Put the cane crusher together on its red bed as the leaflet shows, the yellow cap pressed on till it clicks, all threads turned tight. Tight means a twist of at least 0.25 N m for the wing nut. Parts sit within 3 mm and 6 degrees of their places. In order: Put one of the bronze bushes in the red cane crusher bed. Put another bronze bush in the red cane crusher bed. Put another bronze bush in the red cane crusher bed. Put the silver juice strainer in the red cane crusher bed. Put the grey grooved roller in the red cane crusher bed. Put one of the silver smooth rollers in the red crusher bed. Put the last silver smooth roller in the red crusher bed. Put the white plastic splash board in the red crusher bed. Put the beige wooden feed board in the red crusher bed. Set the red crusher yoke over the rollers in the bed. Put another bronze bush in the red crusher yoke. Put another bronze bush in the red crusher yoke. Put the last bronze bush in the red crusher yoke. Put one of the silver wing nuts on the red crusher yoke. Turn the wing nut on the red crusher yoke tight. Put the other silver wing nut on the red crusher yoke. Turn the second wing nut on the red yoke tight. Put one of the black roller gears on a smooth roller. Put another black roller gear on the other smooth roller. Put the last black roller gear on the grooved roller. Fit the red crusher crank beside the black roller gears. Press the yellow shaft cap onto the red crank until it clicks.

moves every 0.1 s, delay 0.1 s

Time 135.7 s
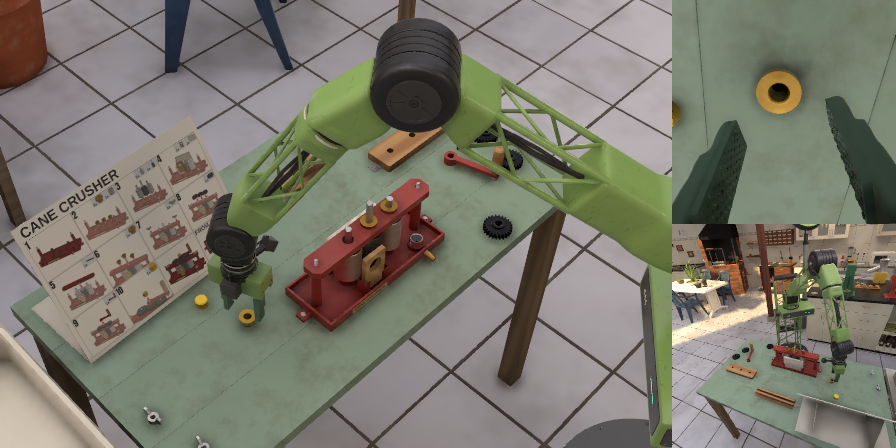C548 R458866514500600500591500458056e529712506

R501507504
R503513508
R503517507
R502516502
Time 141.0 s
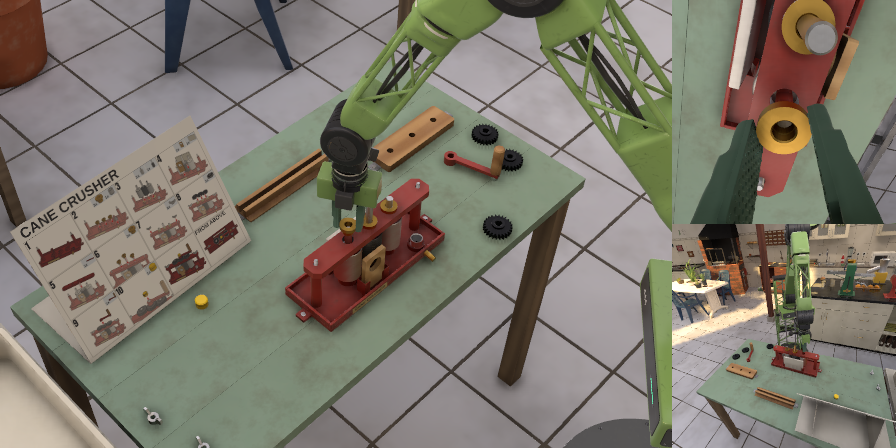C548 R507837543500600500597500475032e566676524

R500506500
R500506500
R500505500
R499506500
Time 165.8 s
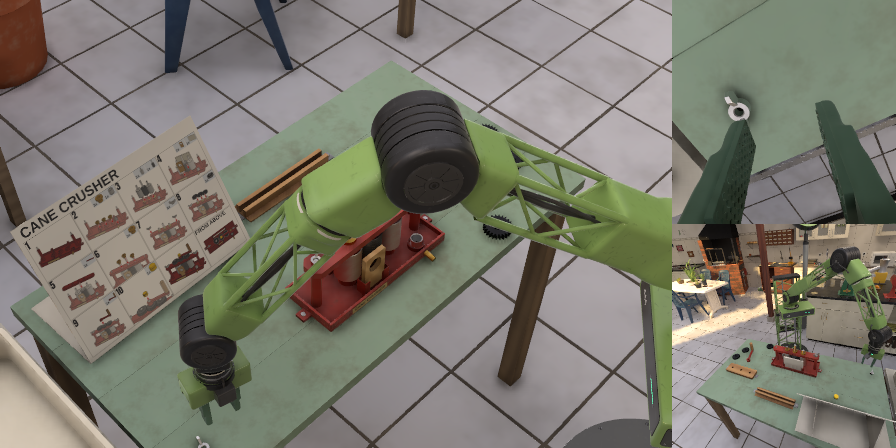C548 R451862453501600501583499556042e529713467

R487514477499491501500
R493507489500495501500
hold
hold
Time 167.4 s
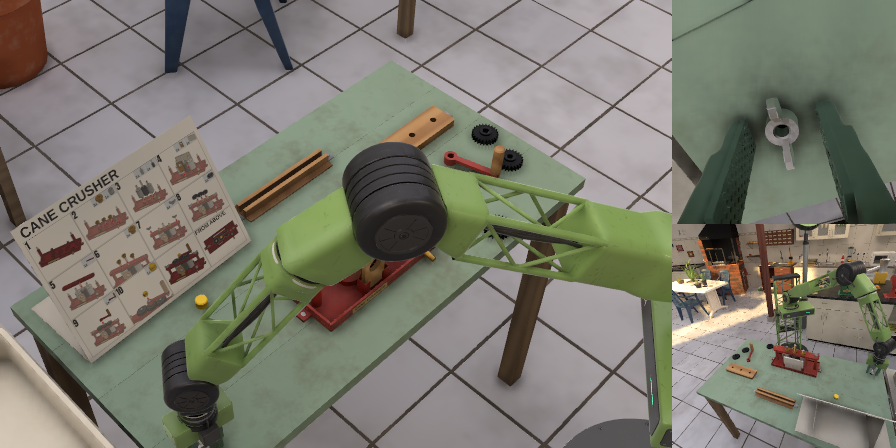C548 R444879447500600500580500560042e520730461

R500499500500500500466
hold
hold
hold
hold
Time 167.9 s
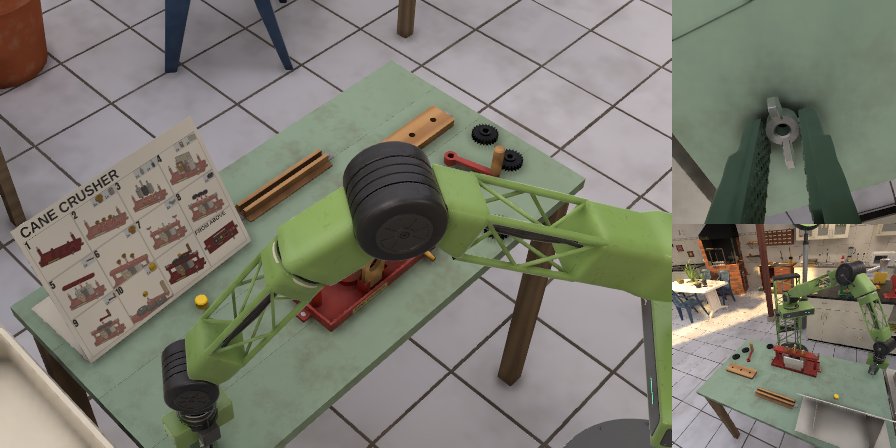C548 R444879447500600500580500560019e520730461

hold
hold
hold
R500490500
R500478500
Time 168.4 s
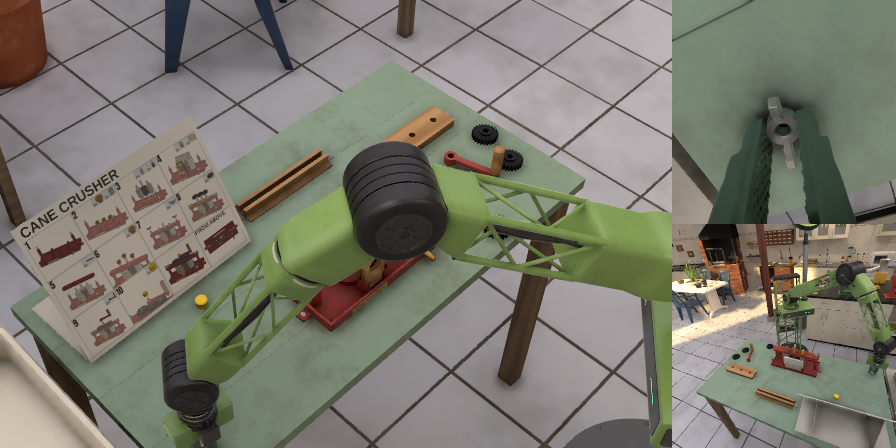C548 R444879447500600500580500560018e520730461

R500463500
R500455500
R500449500
R500448500
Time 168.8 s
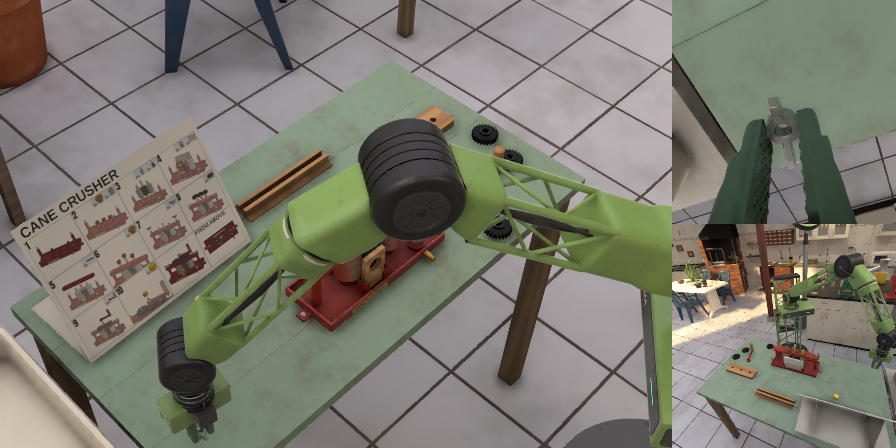C548 R444862447500600500580500560018e525720462

R500448500
R500448500
R500448500
R500448500
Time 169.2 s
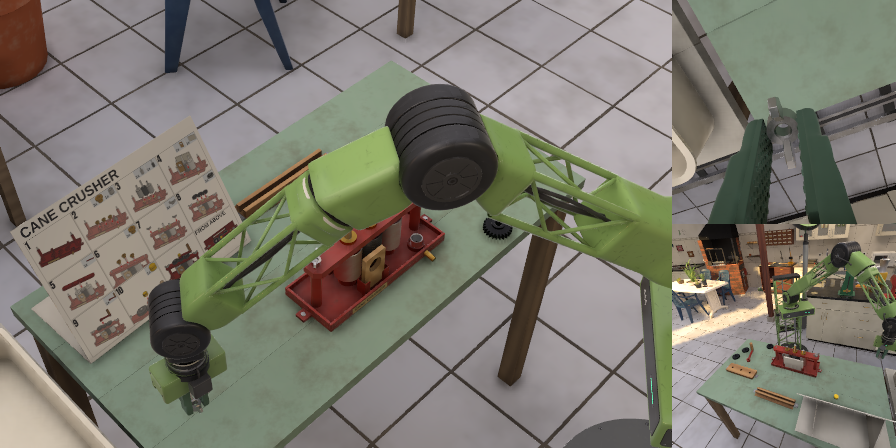C548 R444839447500600500580500560018e534707463

R500448500
R499451500
R500462500
R500473500
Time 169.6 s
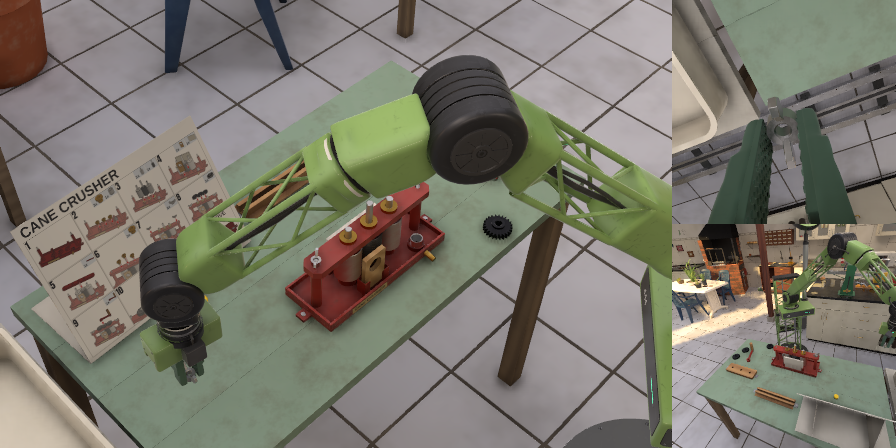C548 R444817447500600500580500560018e542697465

R500486500
hold
hold
hold
hold
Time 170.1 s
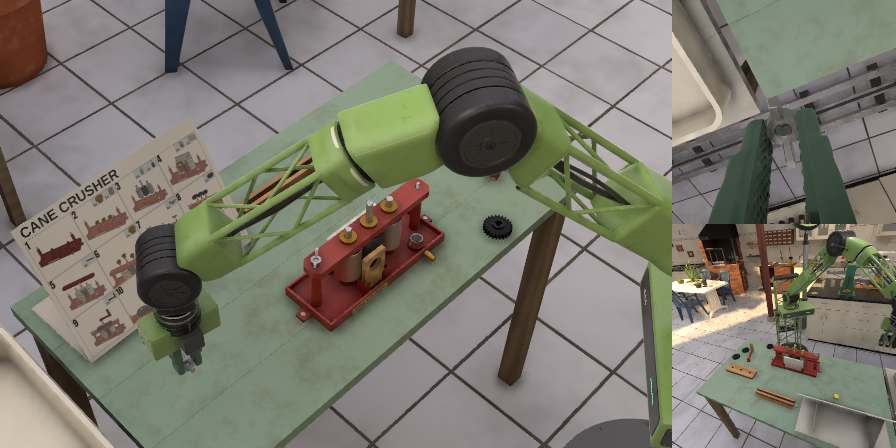C548 R444812447500600500580500560018e544694465

B502502496
B504506490
B507511482
B511515474
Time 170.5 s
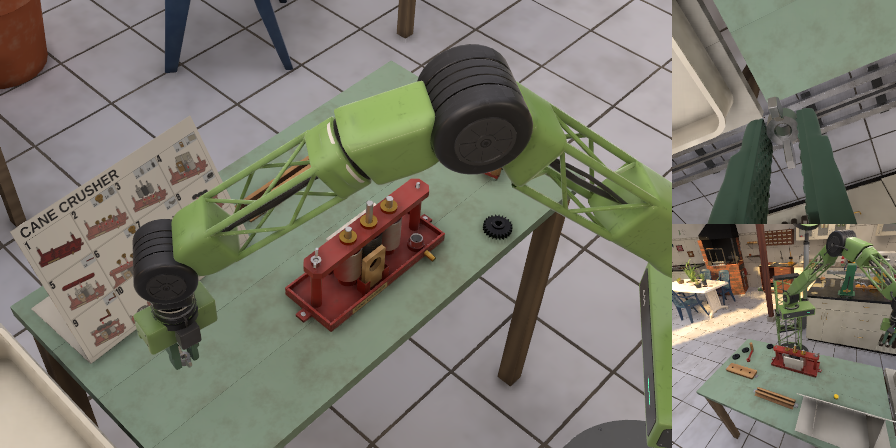C548 R442812450500600500581500558018e543694466

B514520467
B516525461
B518529455
B519534448
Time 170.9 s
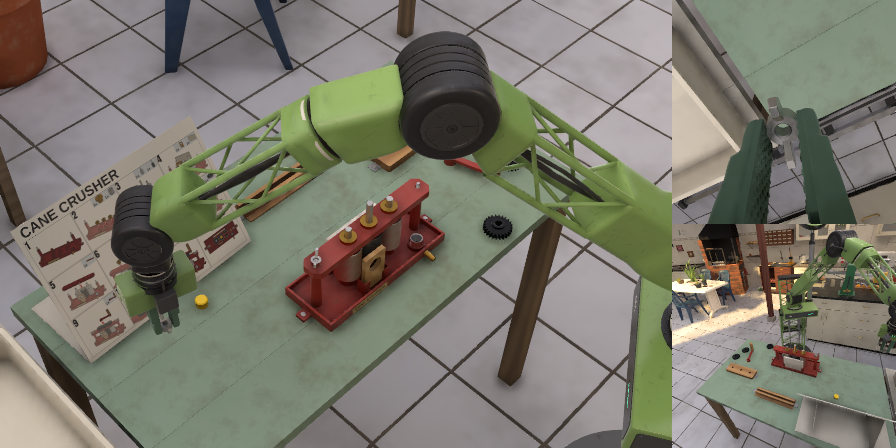C548 R432812468500600500587500549018e535694473

B520540442
B521546437
B521551433
B520555430
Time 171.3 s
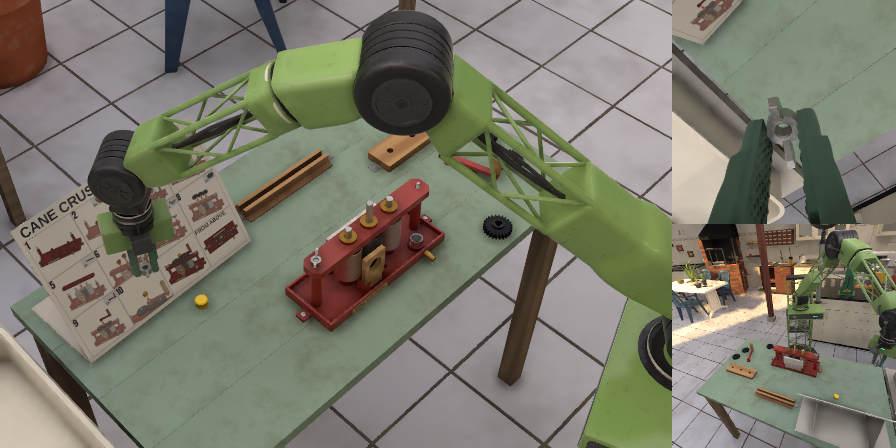C548 R420812498500600500595500533018e523694484

B518559427
B515563424
B512566422
B508568421
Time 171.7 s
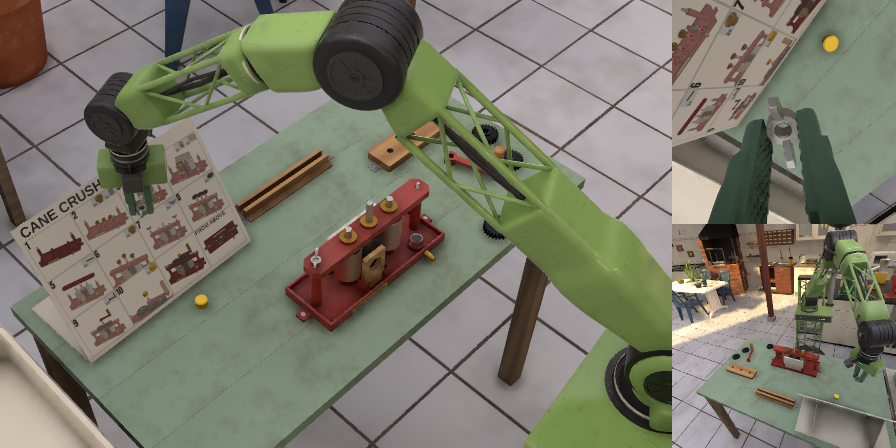C548 R415812532500600500599500511018e511694496

B504568420
B500568420
B496567422
B492564424
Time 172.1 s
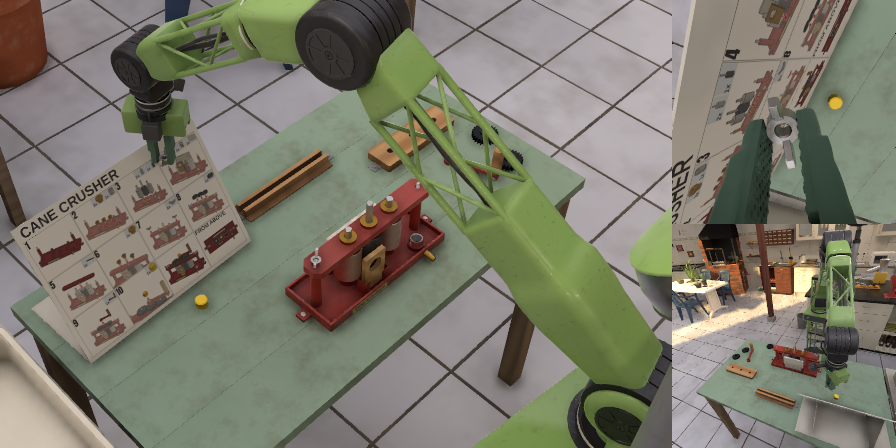C548 R422812564500600500599500486018e506694506

B489560427
B487556429
B484552433
B483547438
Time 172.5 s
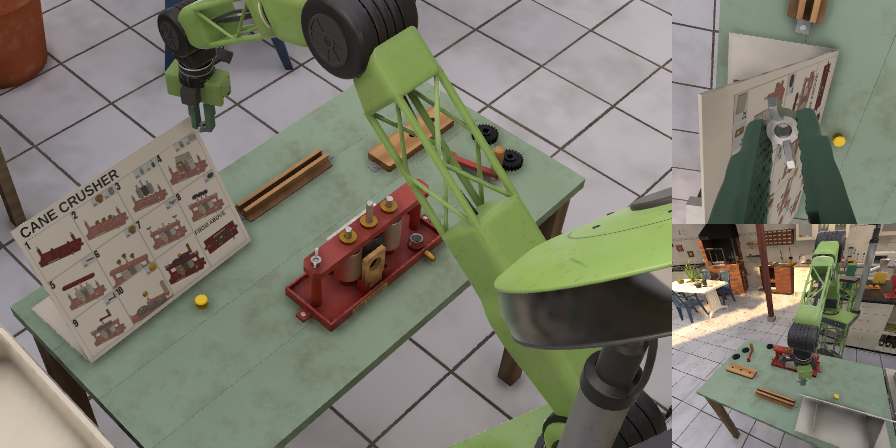C548 R439812586500600500594500465018e509694511

B483541443
B483535448
B484530454
B485525461
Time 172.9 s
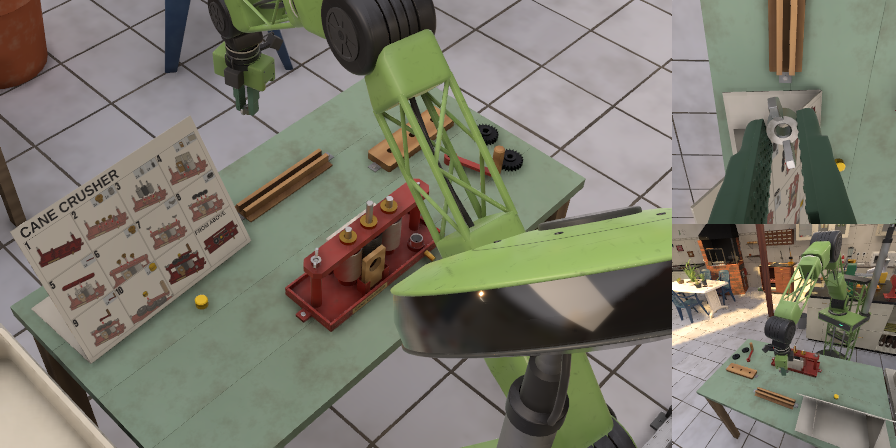C548 R459812597500600500586500450018e515694513

B487520468
B490515474
B493511482
B496506489
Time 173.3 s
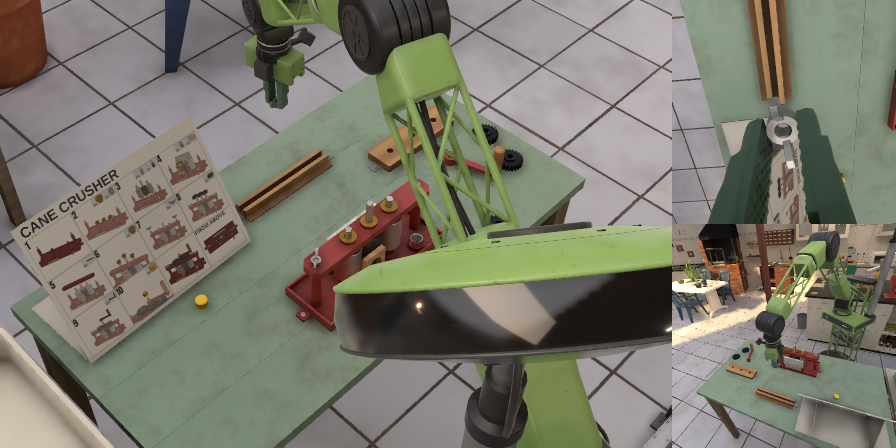C548 R473812602500600500581500442018e521694512

hold
hold
hold
hold
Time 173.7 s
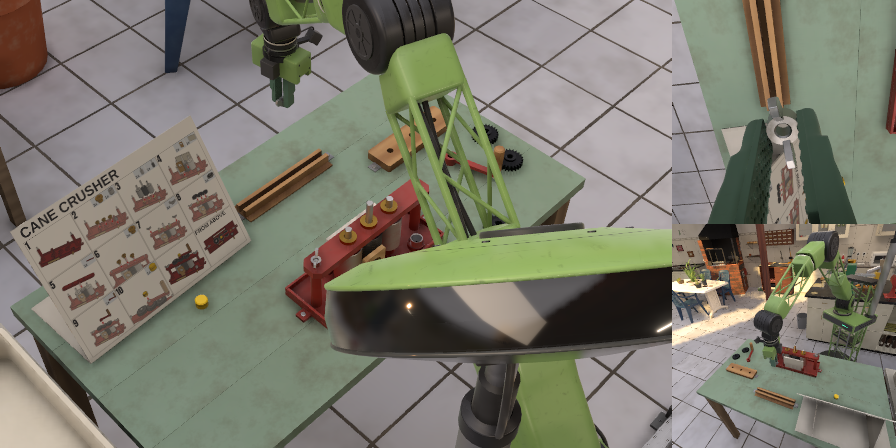C548 R474812603500600500581500441018e521694512

hold
hold
R508498497500496500500
R518498493500492500500
R533502488500486500500
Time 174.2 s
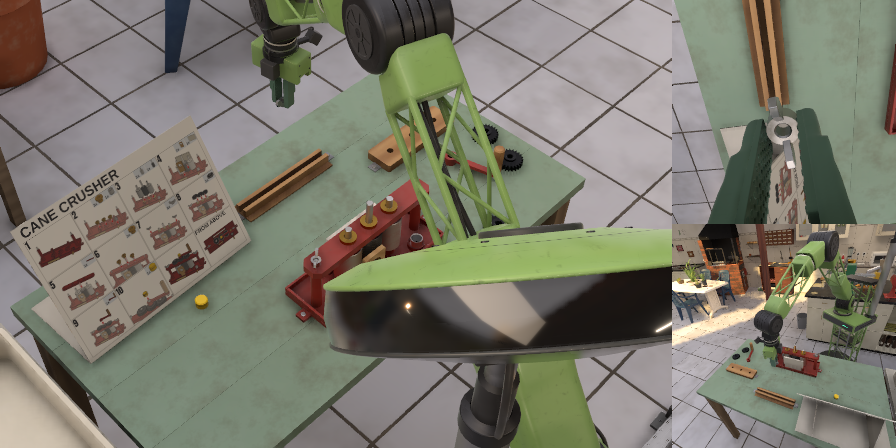C548 R475812602500600500582500443018e522693512

R544510485500481500500
R549514483500479500500
R550516482500478500500
R549518482499478499500
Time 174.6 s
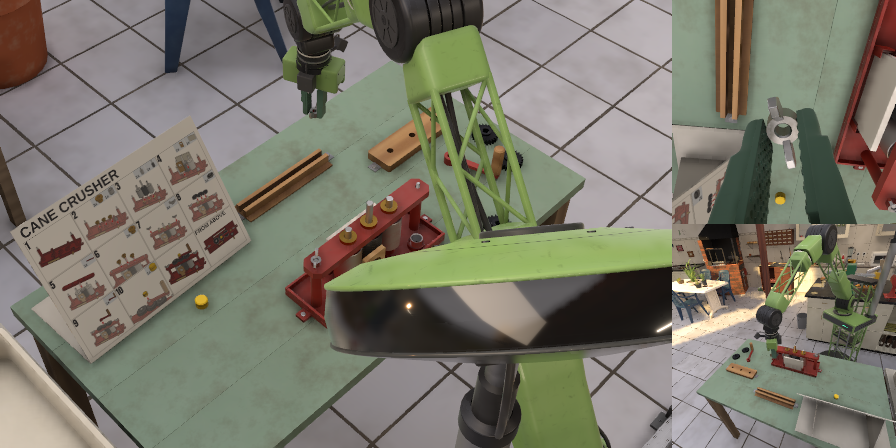C548 R492815596499600500594501466018e532686509

R550518482499478499500
R549518482500478500500
R549517483500478500500
R549518483500478499500
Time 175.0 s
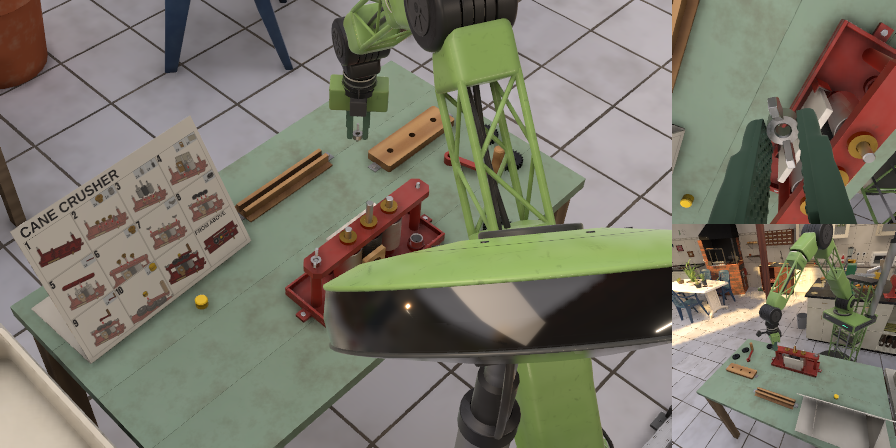C548 R514823588499600500600501499018e543681508

R548522483500478499500
R545525484500480500500
R541526485500482500500
R527525490500488499500
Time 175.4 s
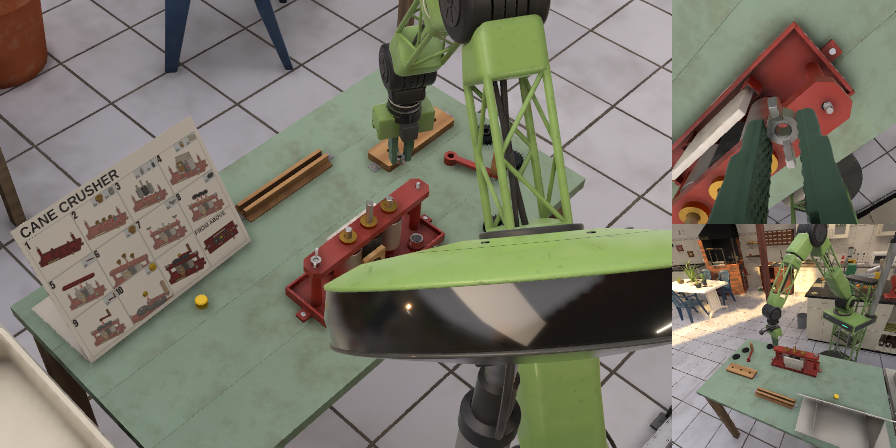C548 R535832581499600500595500531018e553680510

R514521495500494499500
R505512498
R502503500500499500500
hold
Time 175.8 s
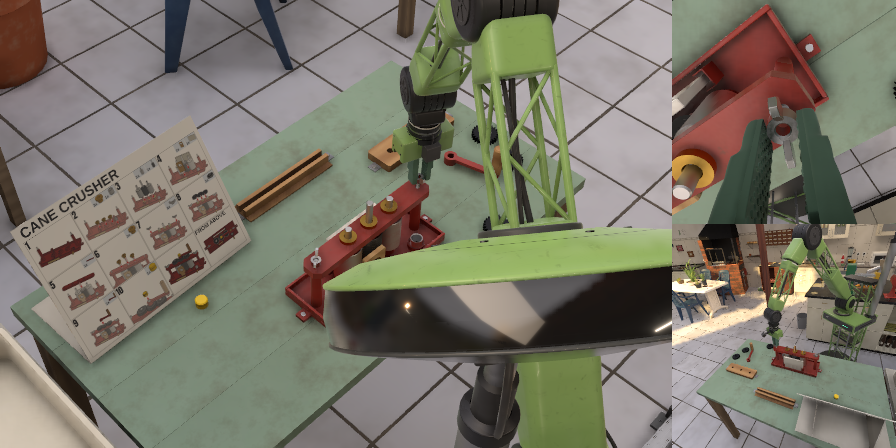C548 R543841579500600500591500542018e557683514

hold
R499500500
hold
hold
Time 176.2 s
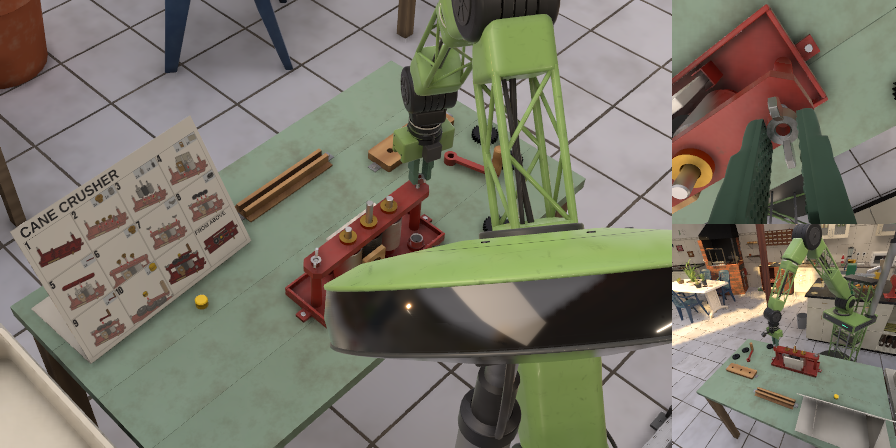C548 R543841579500600500590500543018e557683514

hold
hold
R500501500
R500503500500501500500
R500505500
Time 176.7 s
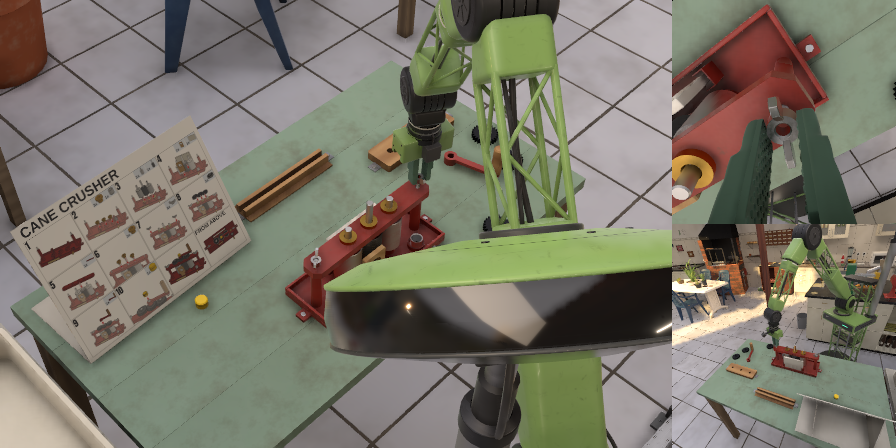C548 R543842579500600500590500543018e557683514

R500505500
R500505500
R500506500
R500500500
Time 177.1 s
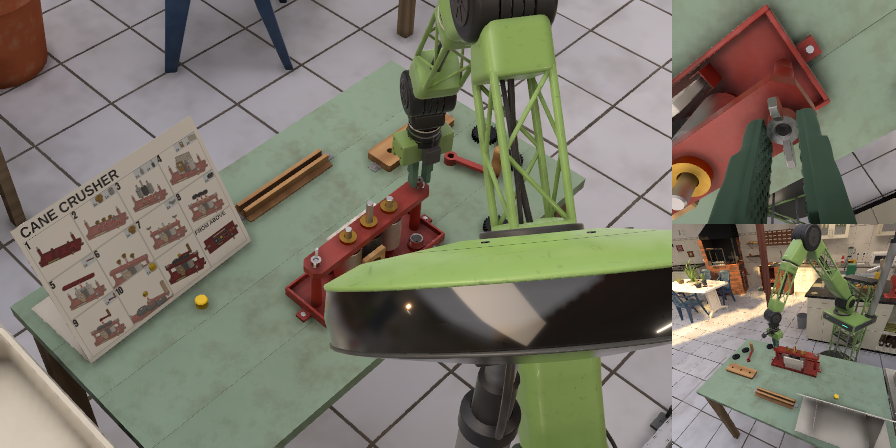C548 R543844579500600500591500542018e556684515

hold
hold
hold
hold
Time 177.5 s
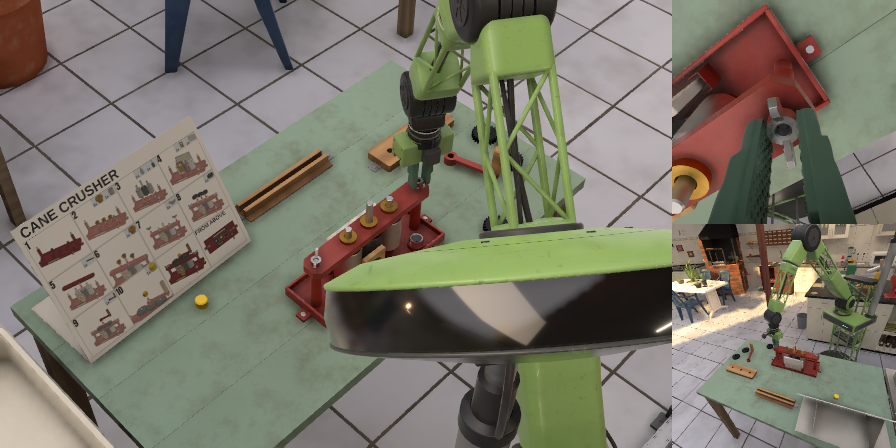C548 R543844579500600500591500542018e556685516

hold
R500501500500517500500
R500500500500534500500
R500500500500540500500
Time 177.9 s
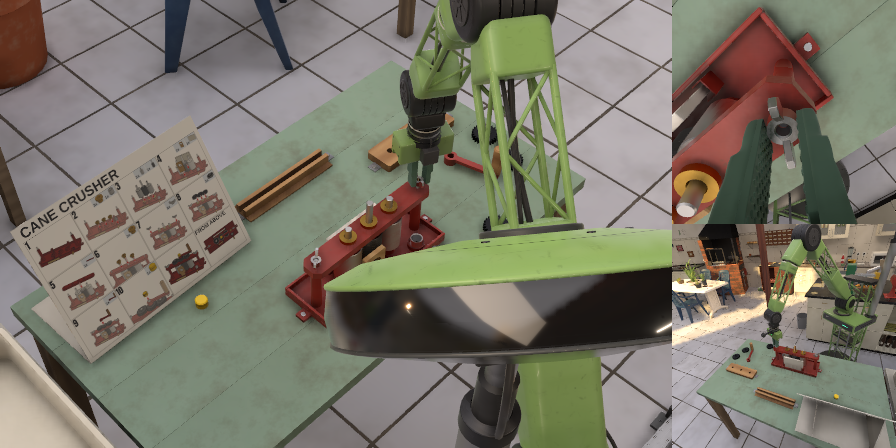C548 R543843579500600500597500526018e556684515

R500500500500541500500
R500500500500541500500
R500500500500540500500
R500500500500540500500
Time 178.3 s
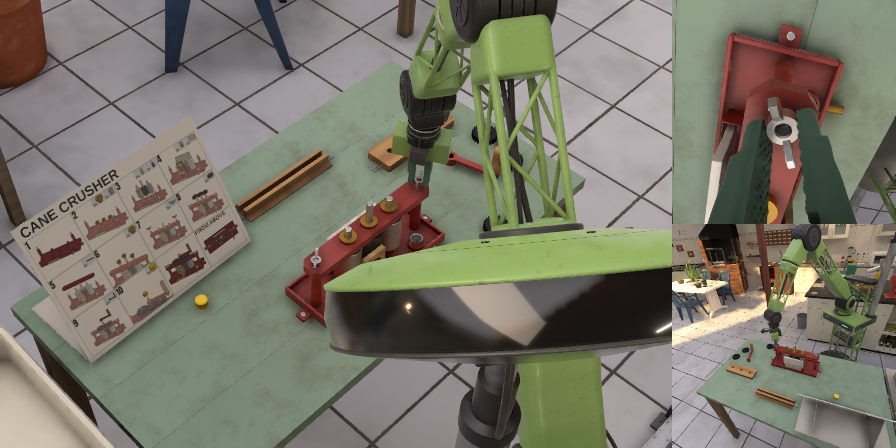C548 R543843579500600500594500465018e556684515

R500500500500539500500
R500500500500525500500
R500500500500509500500
hold
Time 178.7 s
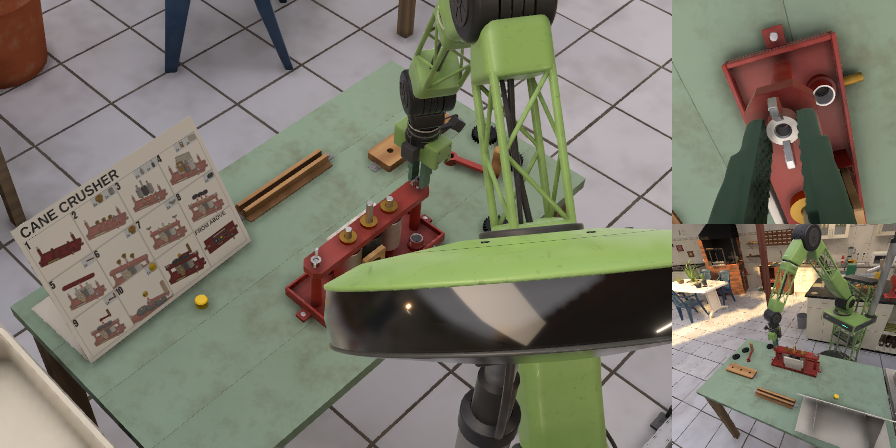C548 R543843579500600500569500428018e556684515

hold
hold
hold
R501501500
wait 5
R500504500
R500506500
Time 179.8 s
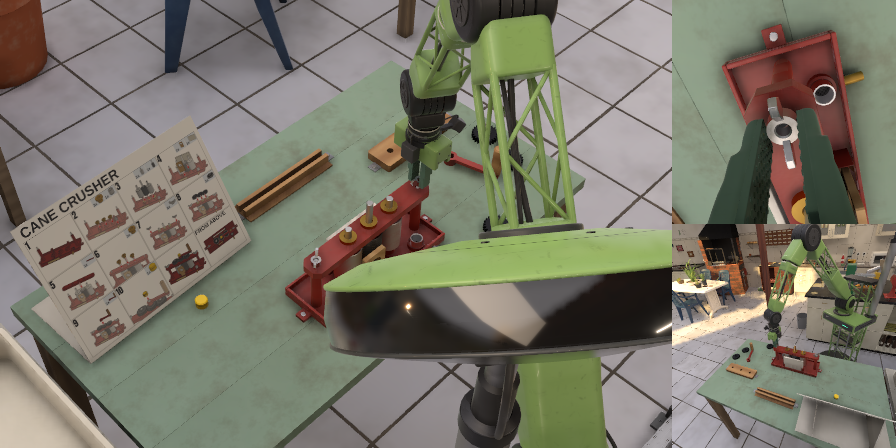C548 R543843579500600500569500427018e556684515

R501508500500502500500
R502505500500514500500
R500500500500499500500
hold
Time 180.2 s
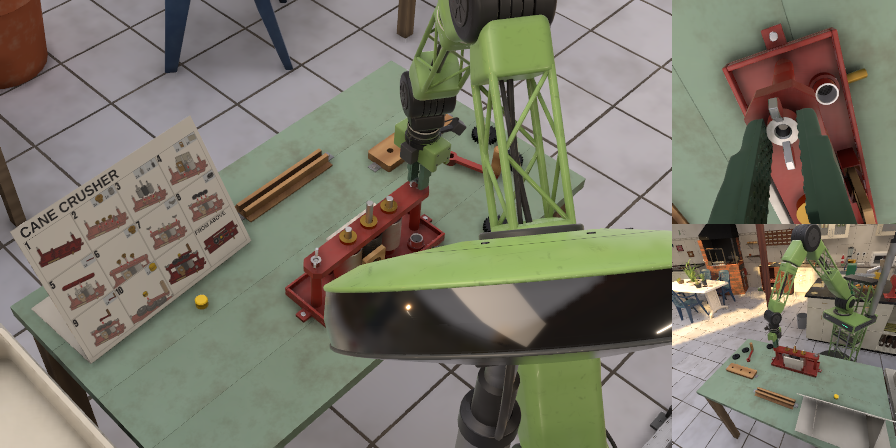C548 R542844579499600500562501422018e556685516

hold
hold
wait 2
R500500500500517500500
R500500500500534500500
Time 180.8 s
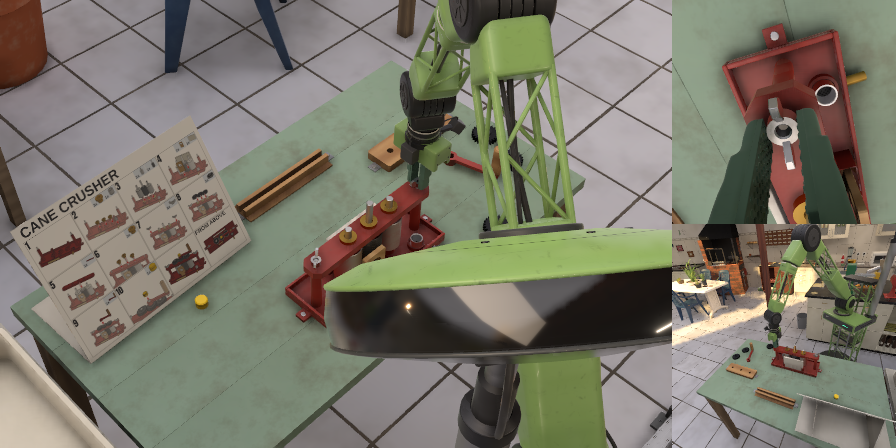C548 R542844579500600500569500427018e556685516

R500500500500540500500
R501500500500541500500
R501500500500541500500
R501500499500530500500
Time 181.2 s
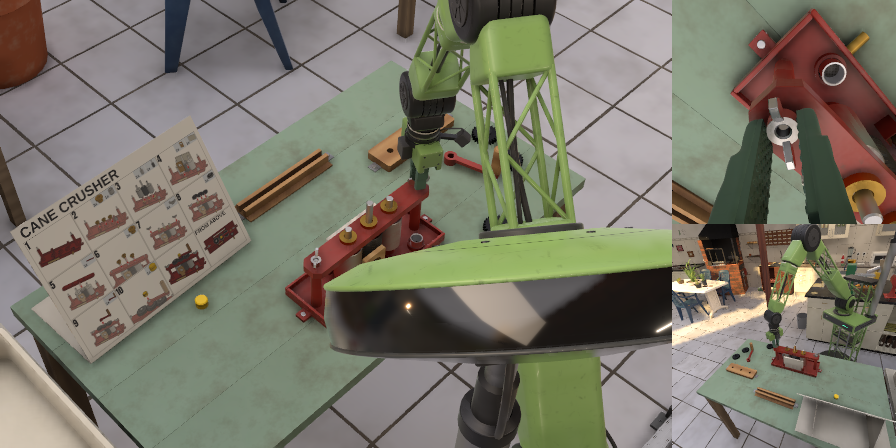C548 R542844579500600500520501402018e556685516

R500500499500513500500
hold
hold
R500500500500500500500
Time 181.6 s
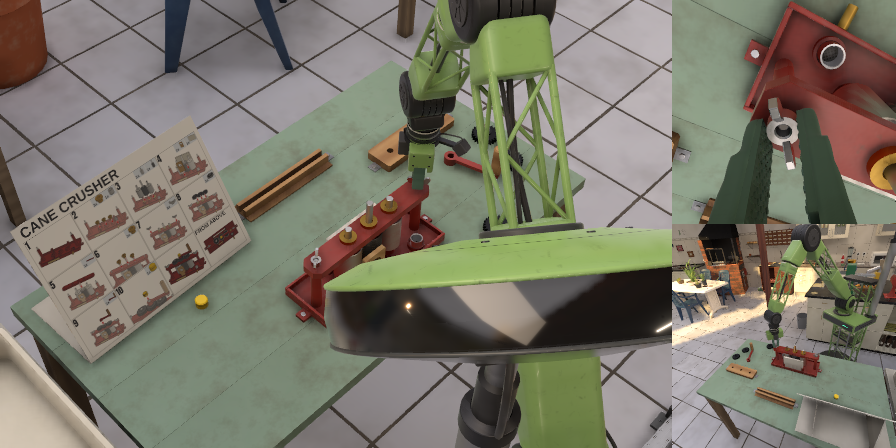C548 R542844579500600501492501400018e556685516

hold
hold
hold
R500500500500500500521
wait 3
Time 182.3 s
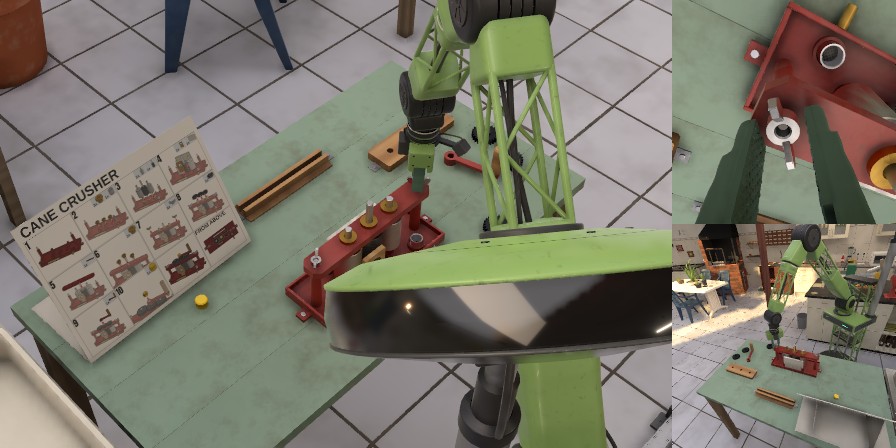C548 R542844579500600501492501400035e556685516

R499499500500499500500
R496494502499497500500
R492489505499494500500
R488491510499493500500
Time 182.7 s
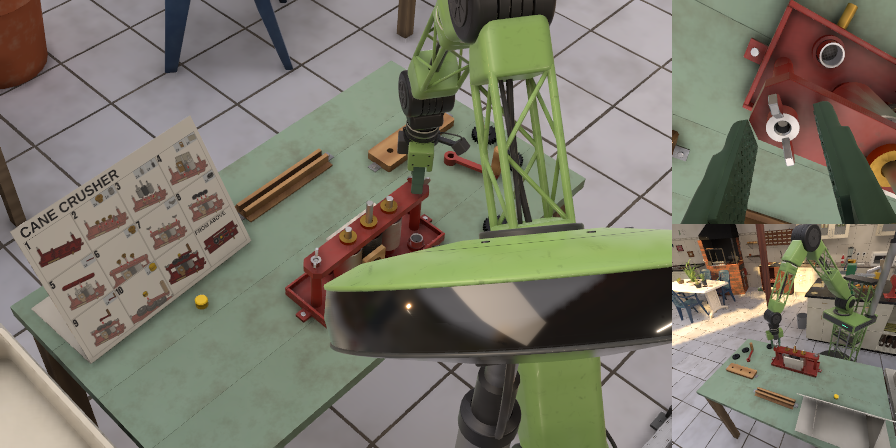C548 R541843579500600500494500400040e556685515

R486497516500493500500
R493501520500492500500
R504500520500492500500
R512500515500493500500
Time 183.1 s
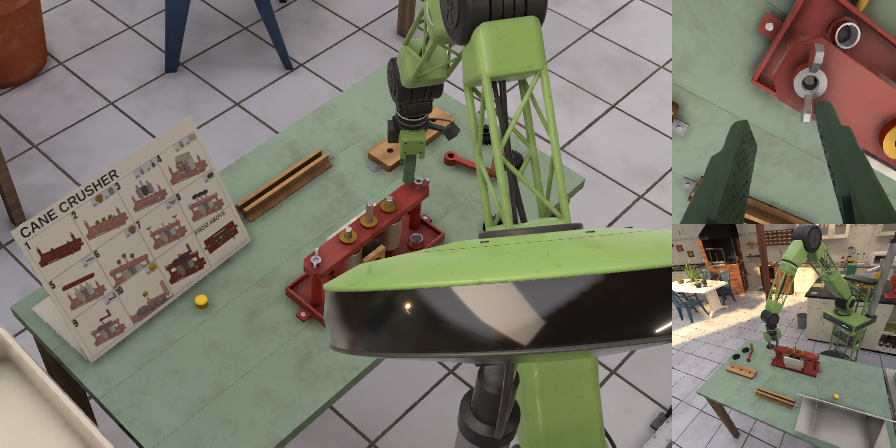C548 R537841585500600499506499400041e553686517

R517501508500493500500
R521500500501492500500
R522500495501492500500
R514500486500492500500
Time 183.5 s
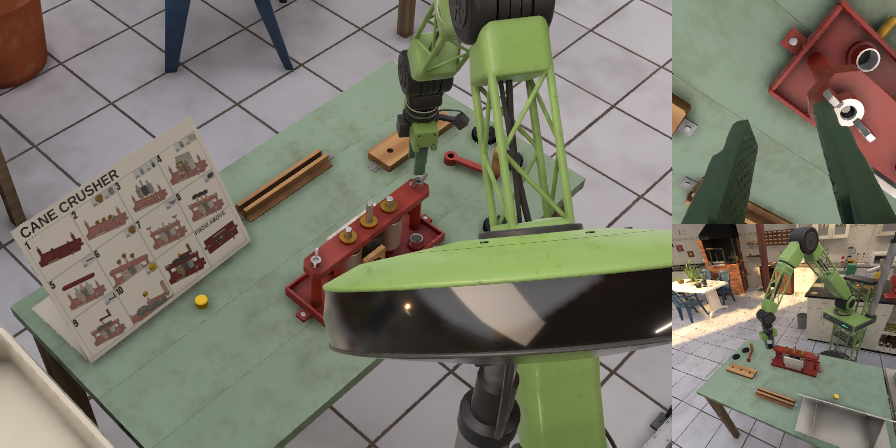C548 R543841589500600499517499401039e558687519

R505500479500492500500
R494500479500492500500
R483499484500493500500
R477501490499493499500
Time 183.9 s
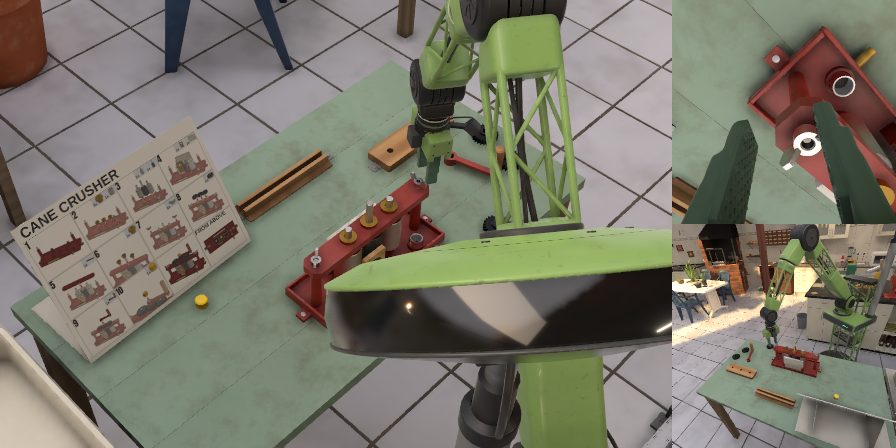C548 R546841582500600500528500404039e559684516

R476501493499492500500
R479500503500492500500
R483500514500493500500
R493501520500493500500
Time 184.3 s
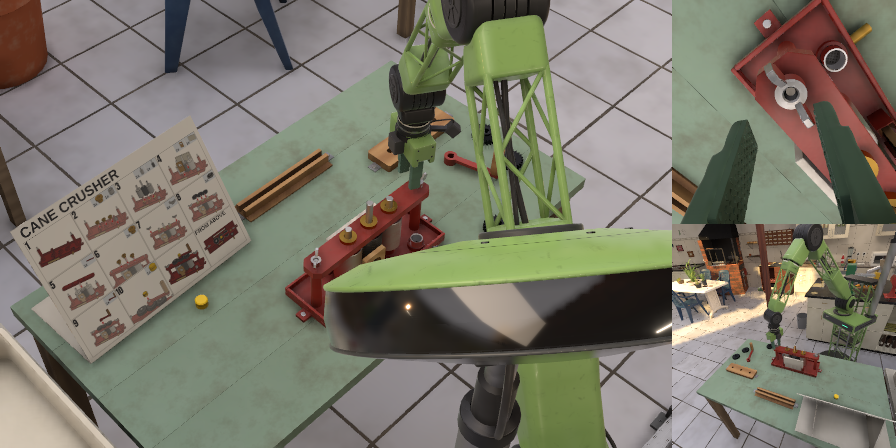C548 R537841580500600500539500408040e553684514

R504501520500492500500
R513500517500492501500
R516500513500493501500
R519500505501493500500
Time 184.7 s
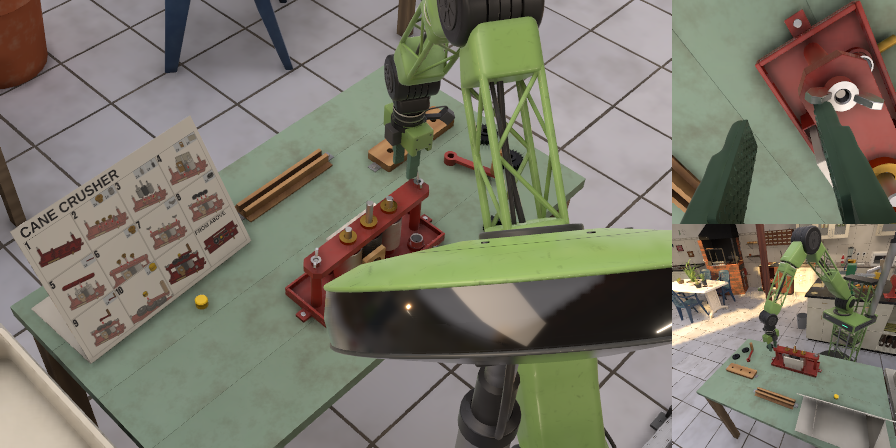C548 R537841587500600499550499413040e553688518

R520501494501492500500
R515500484500492500500
R507500479500492500500
R495499479500492499500
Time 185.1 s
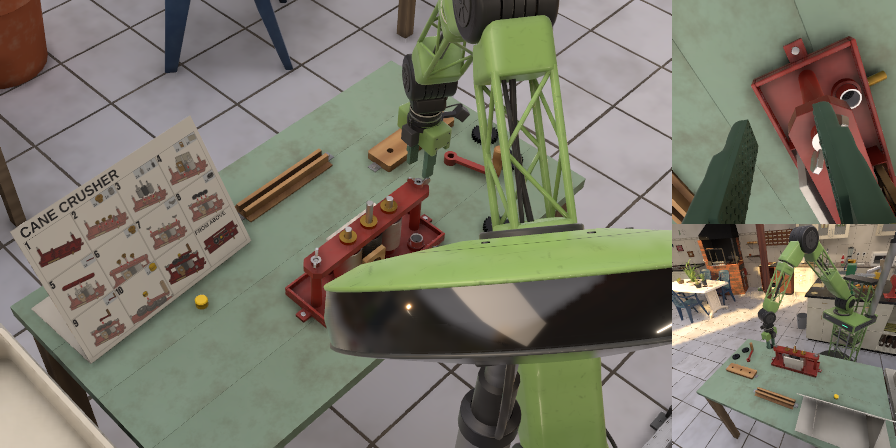C548 R544842586500600499559500419039e558686518

R486499482500492499500
R479500486499493500500
R478500490499493500500
R479500502500493500500
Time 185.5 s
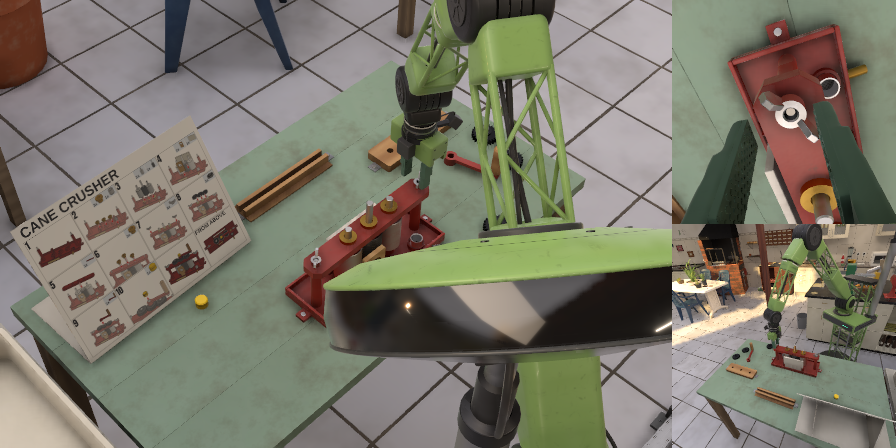C548 R540841579500600500568500427040e555683514

R482501513500492500500
R492501518499492501500
R503501520500492501500
R511501519500493501500
